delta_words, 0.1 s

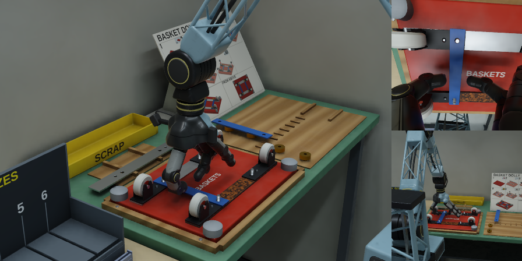R -6 647 1168, 1 100 1, 56 -1 83, 39, tips 0 -32 158, 30 123 158, 0 30 160, -30 125 157. Base. Camera 695, 0 40 91, 100 -1 0

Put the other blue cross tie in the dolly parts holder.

R down 15 near 1 open 1t500500500i500502498m500500500r500499501 B500500500
